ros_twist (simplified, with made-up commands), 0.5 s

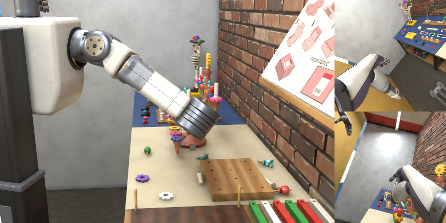R 489 -241 245, 60 68 -42, 52 6 85, 25, tips 15 19 125, 15 74 125, 6 43 74, -10 41 66, -21 39 59. L 549 298 588, 0 0 -100, -100 0 0, 96, tips 15 12 123, 21 -106 124, 4 -106 125, -13 -107 122, -28 -104 102. Base. Camera -920 -696 601, 93 26 -28, 27 -96 -1

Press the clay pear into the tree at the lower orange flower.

right_twist: {linear: {x: -0.013, y: 0.069, z: -0.151}, angular: {x: -0.94, y: -0.11, z: 0.92}}
right_gripper: {position: 0.025}
right_thumb: {thumb_x: 0.000, thumb_y: 0.000, thumb_z: 0.000}
right_index: {index_x: 0.000, index_y: 0.000, index_z: 0.000}
right_middle: {middle_x: 0.000, middle_y: 0.000, middle_z: 0.000}
right_ring: {ring_x: 0.000, ring_y: 0.000, ring_z: 0.000}
right_little: {little_x: 0.000, little_y: 0.000, little_z: 0.000}
left_twist: {linear: {x: 0.000, y: 0.000, z: 0.000}, angular: {x: 0.00, y: 0.00, z: 0.00}}
left_gripper: {position: 0.096}
left_thumb: {thumb_x: 0.000, thumb_y: 0.000, thumb_z: 0.000}
left_index: {index_x: 0.000, index_y: 0.000, index_z: 0.000}
left_middle: {middle_x: 0.000, middle_y: 0.000, middle_z: 0.000}
left_ring: {ring_x: 0.000, ring_y: 0.000, ring_z: 0.000}
left_little: {little_x: 0.000, little_y: 0.000, little_z: 0.000}
cmd_vel: {linear: {x: 0.000, y: 0.000}, angular: {z: 0.000}}
